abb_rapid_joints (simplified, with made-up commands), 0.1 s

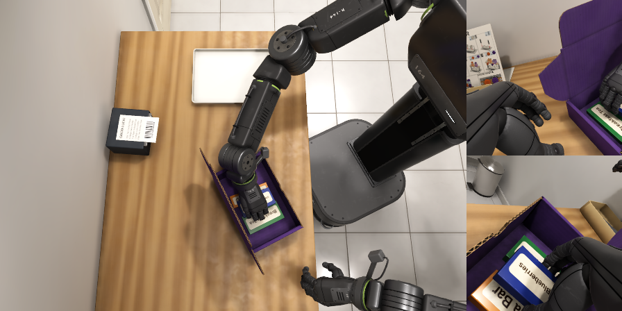R joints 57 14 -72 57 91 -59 -62, 549 10 41, 0 0 -100, -2 100 0, 45, tips 13 11 104, 18 69 105, 3 69 105, -11 69 102, -23 65 92. L joints 64 71 -76 113 73 -39 45, 510 222 192, -6 -42 -90, -99 14 0, 32, tips 13 -17 105, 18 -61 105, 3 -62 105, -11 -62 102, -23 -63 92. Torso joints 841. Base. Camera 666 109 1056, -11 -24 -96, -90 43 0
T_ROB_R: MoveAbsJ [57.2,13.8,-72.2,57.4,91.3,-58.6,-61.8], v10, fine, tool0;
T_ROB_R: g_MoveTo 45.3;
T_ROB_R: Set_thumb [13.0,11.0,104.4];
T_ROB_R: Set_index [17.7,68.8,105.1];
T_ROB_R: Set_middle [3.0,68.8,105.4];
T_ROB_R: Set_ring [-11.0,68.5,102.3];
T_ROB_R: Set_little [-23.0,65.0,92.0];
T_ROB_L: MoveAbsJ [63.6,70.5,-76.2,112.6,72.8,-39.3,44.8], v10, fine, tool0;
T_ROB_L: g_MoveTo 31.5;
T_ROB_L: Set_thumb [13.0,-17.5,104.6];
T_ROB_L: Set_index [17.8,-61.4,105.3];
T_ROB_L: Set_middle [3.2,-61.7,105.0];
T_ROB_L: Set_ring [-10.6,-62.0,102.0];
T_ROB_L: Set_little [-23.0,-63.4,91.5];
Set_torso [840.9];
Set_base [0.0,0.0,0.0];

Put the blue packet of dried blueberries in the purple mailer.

T_ROB_R: MoveAbsJ [56.6,13.4,-72.1,56.2,91.1,-58.1,-62.9], v60, fine, tool0;
T_ROB_R: g_MoveTo 30.4;
T_ROB_R: Set_thumb [13.4,22.9,102.8];
T_ROB_R: Set_index [17.6,62.2,104.5];
T_ROB_R: Set_middle [3.2,65.8,104.3];
T_ROB_R: Set_ring [-10.4,66.8,102.0];
T_ROB_R: Set_little [-23.1,65.0,92.0];
T_ROB_L: Set_thumb [13.1,-17.6,104.6];
T_ROB_L: Set_index [17.8,-61.5,105.3];
T_ROB_L: Set_middle [3.2,-61.8,105.0];
T_ROB_L: Set_ring [-10.6,-62.1,101.9];
T_ROB_L: Set_little [-23.1,-63.5,91.5];
Set_base [0.1,0.0,0.0];
